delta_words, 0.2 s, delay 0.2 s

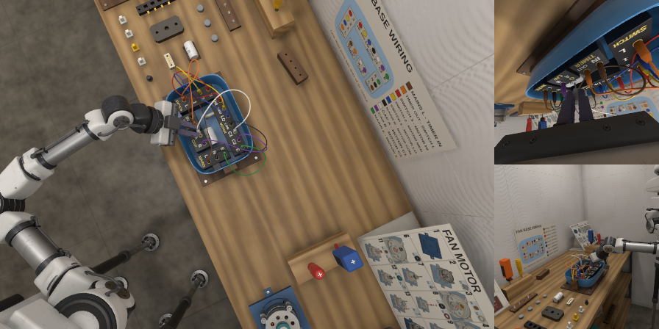R -145 981 183, 71 70 -6, 8 0 100, 9. Base. Camera 1943, 0 100 9, 100 0 0

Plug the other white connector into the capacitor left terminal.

R right 1 down 5 near 4 close 8 B500500500
